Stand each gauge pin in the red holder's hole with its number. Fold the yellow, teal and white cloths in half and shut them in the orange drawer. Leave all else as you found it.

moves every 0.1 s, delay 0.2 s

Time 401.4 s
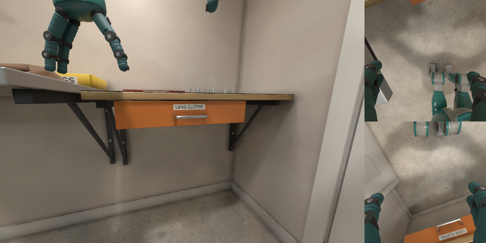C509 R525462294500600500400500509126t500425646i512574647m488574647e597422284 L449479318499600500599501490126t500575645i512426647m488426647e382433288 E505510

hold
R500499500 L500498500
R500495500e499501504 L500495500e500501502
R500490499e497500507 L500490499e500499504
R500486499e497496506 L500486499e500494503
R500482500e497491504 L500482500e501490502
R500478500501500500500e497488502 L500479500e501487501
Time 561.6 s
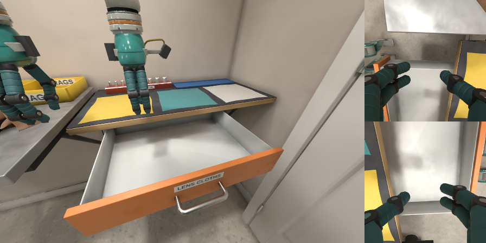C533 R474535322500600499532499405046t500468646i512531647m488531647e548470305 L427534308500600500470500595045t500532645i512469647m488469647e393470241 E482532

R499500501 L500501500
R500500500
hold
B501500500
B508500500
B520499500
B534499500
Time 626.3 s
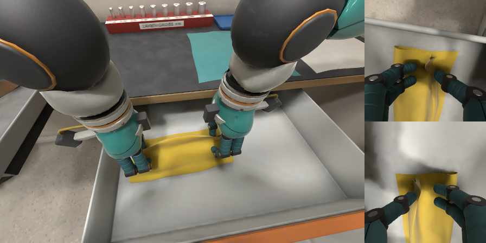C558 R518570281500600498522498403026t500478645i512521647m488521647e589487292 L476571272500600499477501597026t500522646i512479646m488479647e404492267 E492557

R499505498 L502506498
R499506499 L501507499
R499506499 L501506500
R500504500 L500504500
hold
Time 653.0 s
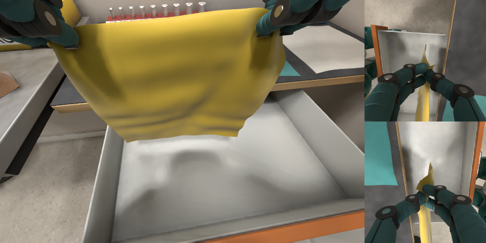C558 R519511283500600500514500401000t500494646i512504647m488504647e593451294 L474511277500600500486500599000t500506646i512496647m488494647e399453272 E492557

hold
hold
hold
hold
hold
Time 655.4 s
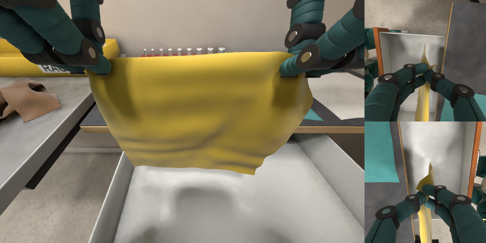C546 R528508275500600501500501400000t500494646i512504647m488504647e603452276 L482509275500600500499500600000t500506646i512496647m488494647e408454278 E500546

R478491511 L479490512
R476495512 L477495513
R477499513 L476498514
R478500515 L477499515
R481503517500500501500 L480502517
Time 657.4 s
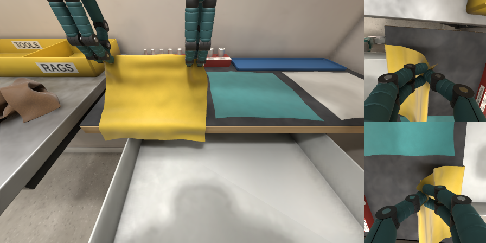C546 R508524315500599513501513401000t500494646i512504647m488504647e580460285 L462523317500599512500488599000t500506646i512496647m488494647e397463272 E500546

R500515522503500500500 L500516522503500500500
R500514522503500500500 L500515523503500500500
R500514522503500500500e492504501 L500515523503499499500
R500515521503500500500 L500515522504499499500
R500514522504500500500 L500515522504500500500
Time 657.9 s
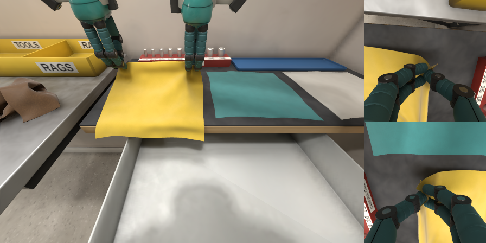C546 R508532327500598517501517402000t500494646i512504647m488504647e576465286 L462531329500599517500483599000t500506646i512496647m488494647e401467275 E500546

R501515522503500500500 L500516522503500500500
R501515522503501500500 L500516522503500500500
R500515521503500500500 L500515522503500500500
R500512519503500500500 L500513519503500500500
R500510515 L500511515
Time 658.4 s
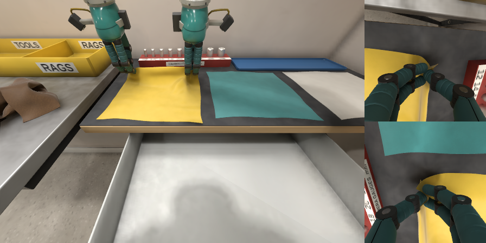C546 R508540340500597523500523403000t500494646i512504647m488504647e571469287 L461540342500597523500477597000t500506646i512496647m488494647e407472277 E500546

R500507510502500501500 L500507510502500500500
R500504506 L500504507
R500501504501500500500
R500501501 L500501501
hold
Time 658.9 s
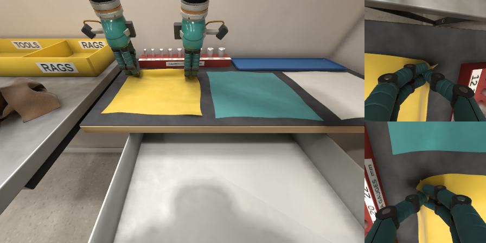C546 R508544346500597525500525403000t500494646i512504647m488504647e567473287 L462544348500597526500474597000t500505646i512496647m488494647e411475279 E500546

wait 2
Rt500529480i500477486m500477486 Lt500470479i500521487m500525485
Rt500512491i500493494m500493494 Lt500488491i500506495m500509494
Rt500489499i500512499m500513499 Lt500510498i500488499m500490498
Rt500481500i500519500m500519500 Lt500519500i500481501m500483500
Rt500479502i500521501m500521501 Lt500521501i500479501m500480501
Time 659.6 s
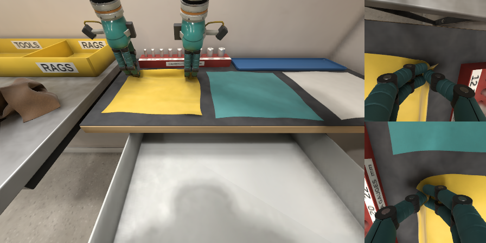C546 R508544346500597526500526403000t500494645i512505646m488505646e567473287 L461545348500597526500474597000t500506645i512495646m488494647e412476279 E500546

Rt500486501i500514501m500513501 Lt500514501i500487501m500487501
Rt500495500i500505500m500505500 Lt500505500i500495500m500495500
Rt500500499
Rt500501500m500499500 Lt500499500i500501500
hold
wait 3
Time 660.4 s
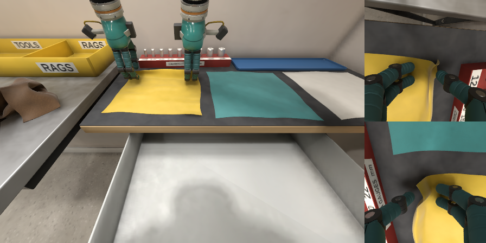C546 R508544346500597526500526403032t500475645i512524646m488523647e567473287 L461545348500597526500474597031t500525645i512476646m488476647e412476279 E500546

hold
R500498500 L500498500
R500494500499500500500 L500494499499500500500
R500489500498500500500 L500489499497500500500
R500486500497500500500 L500485499496500500500
R500485496495500500500 L501485495495500500500
R500486490493500500500 L500486489493500500500
R500489486491500500500 L499490484492500500500
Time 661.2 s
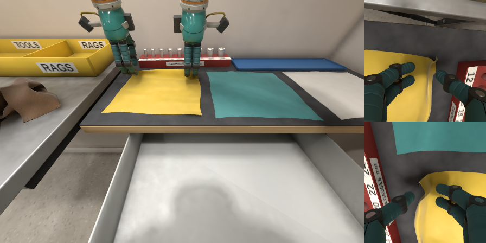C546 R508540346500597523500523403032t500475645i512524646m488523647e566471287 L462540348500597522500478597031t500525645i512476646m488476647e412473280 E500546

R500495482491500500500 L499495481491500500500
R501501480491500500500 L499501480491500500500
R501506481492500500500 L499505480492501500500
R500509485493500500500 L499509483493501500500
R500510488495500500500 L499511487495500500500
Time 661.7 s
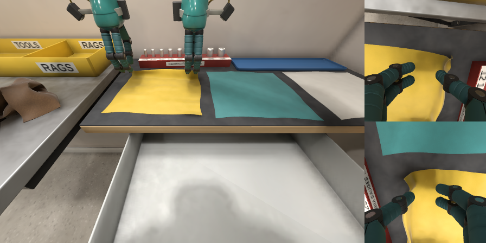C546 R508536337500600508500508400032t500475645i512524646m488523647e567469287 L461536339500600508499492600031t500525645i512476646m488476647e411471279 E500546

R500509492497500500500 L500510492496500500500
R501507495498500500500 L500506495
R501504497 L500503497499500500500
R500501499499500500500
hold
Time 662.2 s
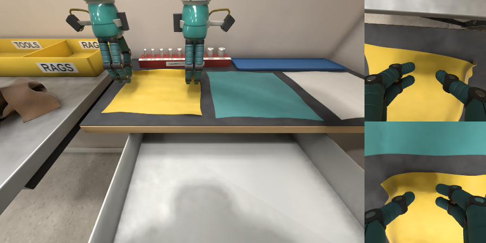C546 R508540331500600500500500400032t500475645i512524646m488523647e568472287 L461541332500600499500501600031t500525645i512476646m488476647e410473279 E500546

hold
hold
R501502500 L501502501
R501503500 L501503502
R501505499e501498500 L501505503
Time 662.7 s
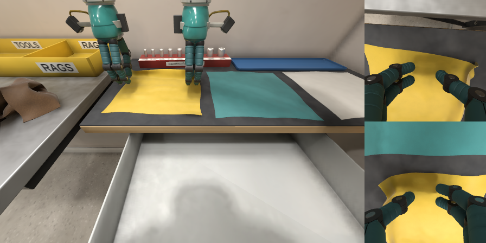C546 R508541331500600499500499400032t500475645i512524646m488523647e567473287 L461541332500600499500501600031t500525645i512476646m488476647e410473279 E500546

R502506499 L501505503
R501506499 L501507503
R501507499 L501508503
R500507500 L501507502
R500506500 L500505501
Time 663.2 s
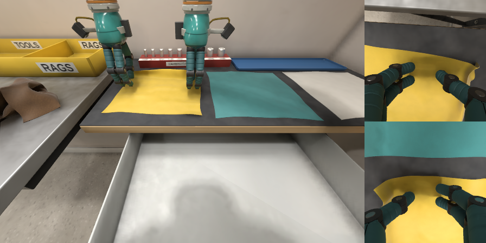C546 R509544331500600499500499400032t500475645i512524646m488523647e568473287 L461544334500600499500501600031t500525645i512476646m488476647e412475279 E500546

R500504500 L500504500
R500502500 L500503500
hold
hold
hold
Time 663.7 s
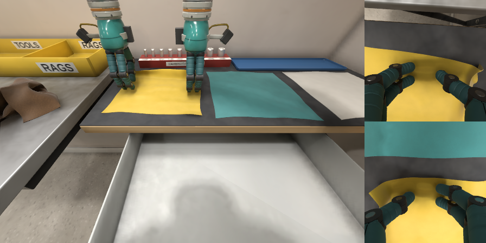C546 R509546331500600499500499400032t500475645i512524646m488523647e568474286 L462547334500600499500501600031t500525645i512476646m488476647e413476279 E500546

R500501500 L500501500
R500502500 L500502500
R500503500 L500503500
R500502500 L500503500
R500502500 L500503500
R500503500
L500503500
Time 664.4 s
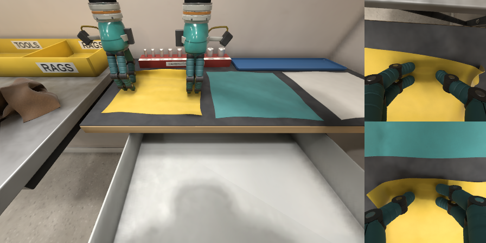C546 R509547331500600499500499400032t500475645i512524646m488523647e568475286 L462548334500600499500501600031t500525645i512476646m488476647e413477279 E500546

R500503500 L500503500499500500500
Lt500500501
hold
Ri500499500
hold
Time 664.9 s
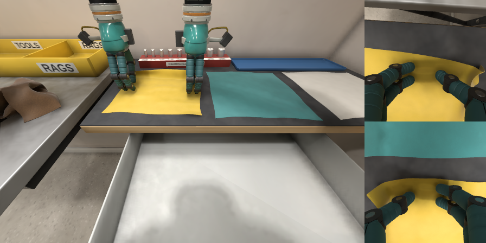C546 R509547331500600499500499400032t500475645i512524646m488523646e567475286 L462548335500600499500501600031t500524645i512476646m488476647e413477280 E500546

R500502500
Rt500500501 Lt500501501
Ri500499501
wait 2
Ri500499500 Lt500502500
R500502500500500500500 L500503499501500501500
R500502500501500500500
L500502499500500500500
hold
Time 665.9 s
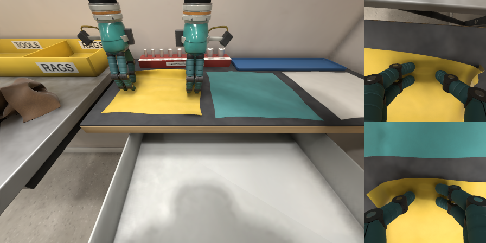C546 R509547331500600499500499400031t500475646i512523647m488523647e568475286 L462548334500600500500500600031t500525645i512477646m488476646e413477279 E500546

hold
hold
L500503500
Lt500499500i500499501
Rt500500499
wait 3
Rt500504500i500494500m500495500 Lt500495500i500504500m500505500
hold
R500502501499500500500m500495500 Lt500495500
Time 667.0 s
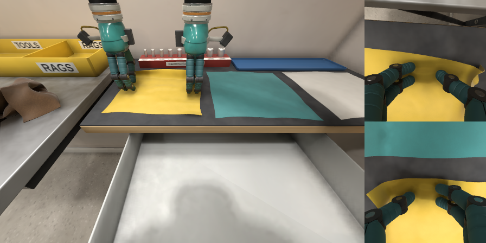C546 R509547331500600500500500400031t500475645i512523647m488523647e568475286 L462548334500600500500500600031t500525646i512477646m488476646e413477279 E500546

Rt500504500i500499499m500495500 Lt500495500i500505500m500505500
Rt500504500m500495500 L500504501t500495500m500505500
Rt500504500m500495500 Lt500494500i500501500
Rt500504500m500495500 Lt500494500i500501500m500505500
R500503500t500504500m500495500 L500504500t500494500m500505500
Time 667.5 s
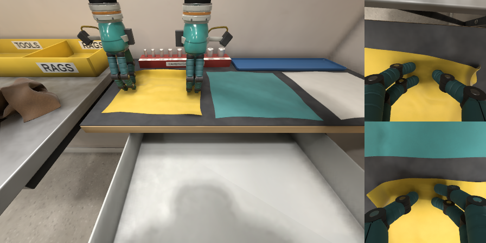C546 R509547331500600499500499400021t500481645i512521646m488516647e567475286 L462548334500600500500500600021t500519646i512477647m488484646e413477279 E500546

Rt500505500m500495500 Lt500493499i500501500m500505500
Rt500505500m500497500 L500503499t500493499m500505500
Rt500505500i500501501m500499500 L500504499499500500500t500493499m500505500
Rt500503500 Lt500494500m500505500
Rt500513494i500491497m500488495 Lt500494500m500506500
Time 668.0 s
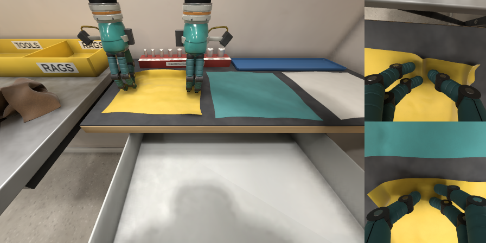C546 R509547331499600499500499400016t500485646i512521646m488513647e568475286 L462548334500600500500500600011t500512646i512477647m488490647e413477279 E500546

R501503499t500525487i500480493m500478490 L500503499t500493500m500506500
Rt500532479i500473488m500471485 Lt500492499m500506500
Rt500524484i500480491m500476488 Lt500494498m500504499
R501502500 Lt500483492i500512497m500512495
R501503500t500521486 Lt500472482i500522492m500521488
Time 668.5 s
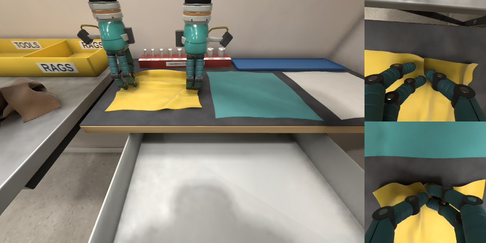C546 R509547331499600499500499400000t500496641i512511643m488507645e568475286 L462547335500600501500499600006t500509648i512477647m488494648e413477279 E500546

Ri500484493 L499504498t500465475i500528488m500528483
R502503499500500499500t500520487 Li500520491
hold
R502504500
L499504499
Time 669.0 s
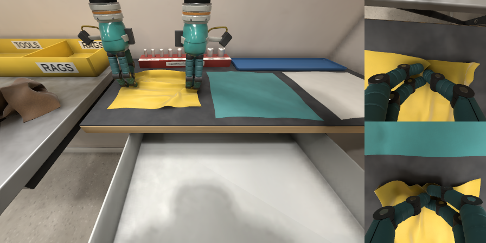C546 R508547331499600500501500400000t500498640i512510643m488504644e568475286 L462548334500600500500500600000t500505645i512489644m488495647e413477279 E500546

Rm500479489
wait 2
R502502499m500479488 L498503499
R502501499 L499501499
R502498500 L499498498
R502496500 L499496498
R501494500t500521487 L498493500
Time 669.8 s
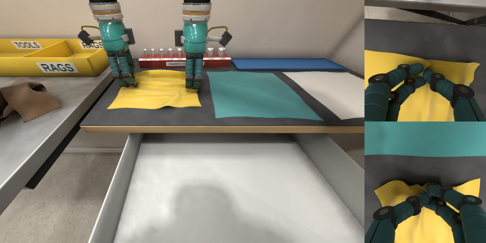C546 R508547331499600499501499400000t500498640i512510643m488504645e568475286 L462548334500600500500500600000t500505645i512490644m488495647e413477279 E500546

R501492500501500500500i500483492 L498492500
R501492500t500521486 L499492500
R502493500i500482492m500478488 L499492499
R501493500t500521486 L499492499
R501492500m500478487 L499492499
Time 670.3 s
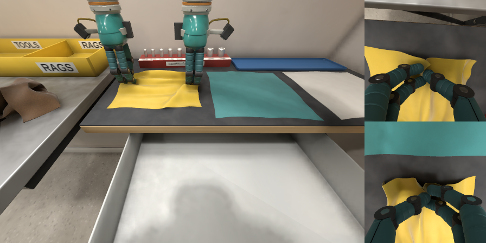C546 R508543331499600500501500400000t500499641i512511643m488504645e569473287 L462544334500600500500500600000t500505645i512490643m488495647e412475279 E500546

R501493500i500481491 L499493500
R501495500t500522486m500478487 L499495500
R501496500 L499497500
L499498500
R501499500t500522485i500480491m500477486
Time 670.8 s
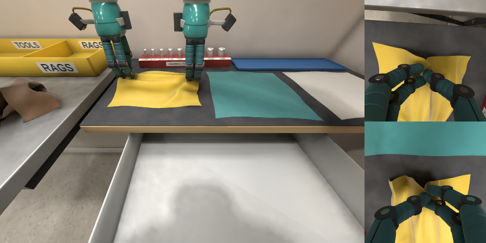C546 R508540331500600500501500400000t500499641i512511644m488503645e569471287 L462540334500600500500500600000t500505645i512490643m488495647e412473279 E500546

hold
Ri500479490
hold
hold
hold
L499500500
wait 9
R500497500 L499497500
R500493500 L499493500
R500489500 L500488500
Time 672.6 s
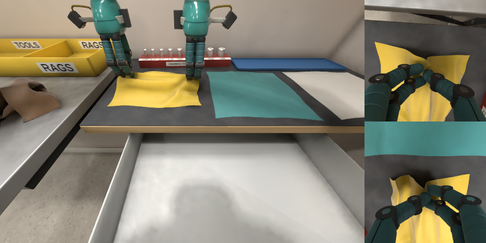C546 R508539331500600500501500400000t500500641i512511644m488503646e569471287 L462539334500600500500500600000t500505645i512490643m488495647e412472279 E500546

R500486500 L501486499
R499483500 L501484499
R499482499 L500482499500500500500
R500481498 L500481498t500469478
R500481498 L500481498
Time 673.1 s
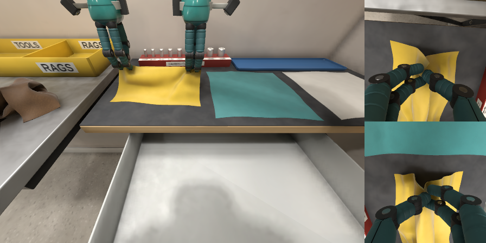C546 R508532331500600500501500400000t500500641i512511644m488503646e569467287 L463533333500600500500500600000t500503645i512490643m488496647e411469280 E500546

R500481498 L500481498
R500482497 L500481497
R500482495e502487500 L500482494
R500483493 L500483493
R500486493 L500486493
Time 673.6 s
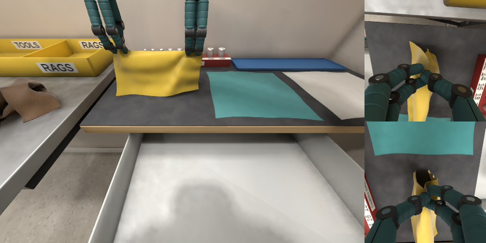C546 R508522329500600500501500400000t500500641i512511644m488503646e570462287 L463522332500600500500500600000t500501644i512490644m488497646e410464279 E500546

R500489493 L500489493
R500492495 L500492495
R500496496 L500495497
R500499498
hold
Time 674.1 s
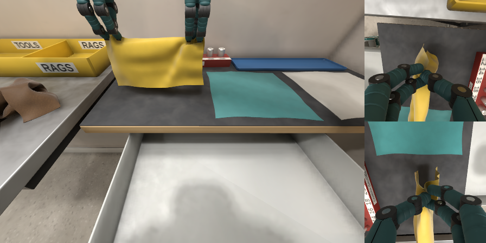C546 R508515326500600500501500400000t500500641i512511644m488503646e572458287 L463515329500600500499500600000t500501644i512490644m488497646e408460278 E500546

hold
L499500499
hold
hold
hold
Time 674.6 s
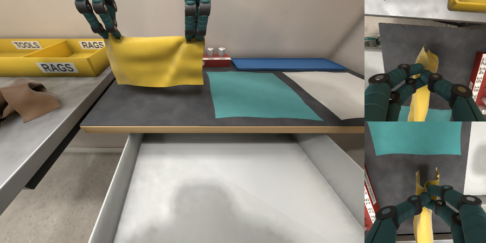C546 R507514325500600500501500400000t500500641i512511644m488503646e572458287 L463514328500600500499500600000t500501644i512490644m488497646e408460278 E500546

hold
hold
hold
hold
hold
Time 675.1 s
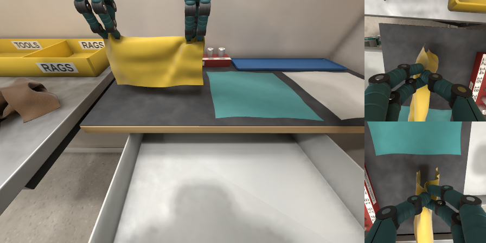C546 R507514325500600500501500400000t500500641i512511644m488503646e572458287 L463514328500600500499500600000t500501644i512490644m488497646e407460278 E500546

hold
hold
hold
hold
hold
hold
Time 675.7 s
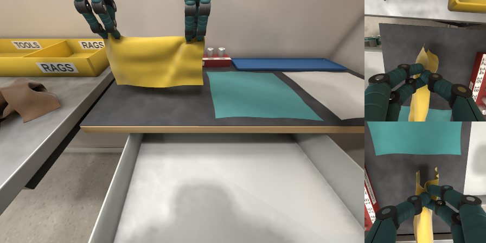C546 R507514325500600500501500400000t500500641i512511644m488503646e572458287 L463514328500600500499500600000t500501644i512490644m488497646e407460278 E500546

hold
hold
hold
hold
hold
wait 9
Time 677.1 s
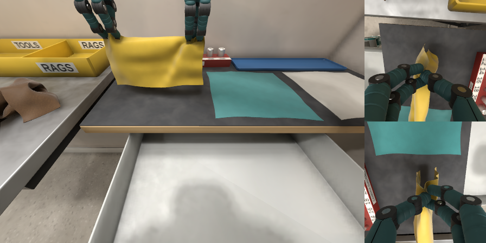C546 R507514325500600500501500400000t500500641i512511644m488503646e572458287 L463514328500600500499500600000t500501644i512490644m488497646e407460278 E500546

hold
hold
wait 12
E496510
E490530
E484547
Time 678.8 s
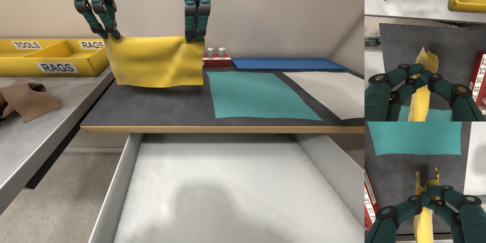C546 R507514325500600500501500400000t500500641i512511644m488503646e572458287 L463514328500600500499500600000t500501644i512490644m488497646e407460278 E500546

E484547
hold
hold
hold
hold
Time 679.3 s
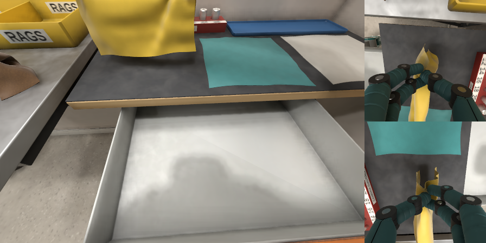C556 R497512332500600500507500400000t500500641i512511644m488503646e564455297 L452512332500600500493500600000t500501644i512490644m488497646e400457279 E497556

hold
hold
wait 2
R503499496 L503500497
R506499492 L506500493
R509499489 L509499488
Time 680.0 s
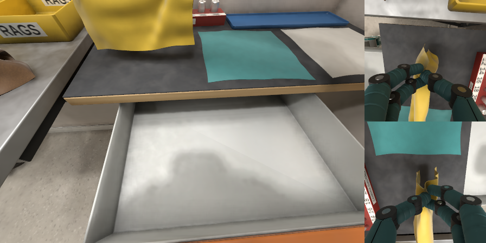C558 R499509330500600500508500400000t500500641i512511644m488503646e566452296 L454509329500600500492500600000t500501644i512490644m488497646e402455276 E496558

R512499486 L511498485
R513499483 L513498483
R514499481 L514499481
R515499480 L515499480
R515499480 L515499480
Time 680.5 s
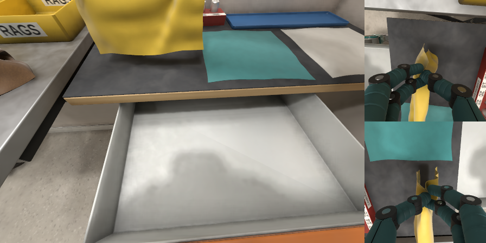C558 R504509323500600500508500400000t500500641i512511644m488503646e574452295 L460509323500600500492500600000t500501644i512490644m488497646e402455275 E496558

R514500480 L514499480
R514501479e517496495 L514500479
R513501479 L513501479
R513501479 L513501479
R513502479 L513501479
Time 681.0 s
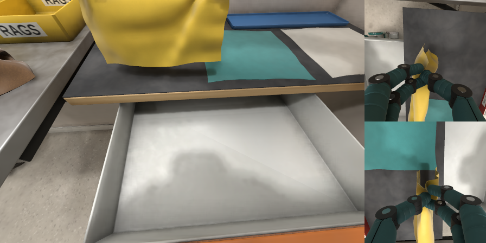C558 R512508312500600501508501400000t500500641i512511644m488503646e585452293 L468508311500600500492500600000t500501644i512490644m488497646e402455275 E496558

R513502479 L513501479
R512501479 L512502479
R512501479 L512502478
R512503479 L512503479
R511507480 L511506480
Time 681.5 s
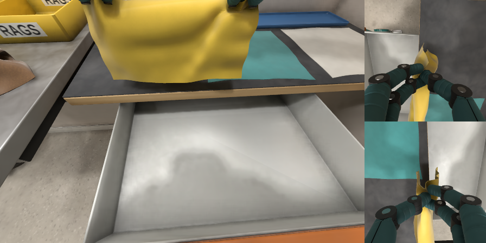C558 R519509300500600500508500400000t500500641i512511644m488503646e594451289 L475509300500600500492500600000t500501644i512490644m488497646e404455276 E496558

R509512483 L509512482
R507517486 L507517485
R504521490 L504521489
R502523493 L502523493500500501500
R500524495 L501524496
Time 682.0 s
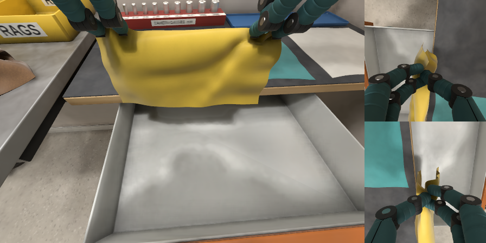C558 R525514290500600500508500400000t500500641i512511644m488503646e600454287 L481514289500600500492500600000t500501644i512490644m488497646e406458278 E496558

R500524497 L500525497
R500524499 L499525498
R500524500e498510500 L500524500
R501521500 L500521501
R501517501 L500517501
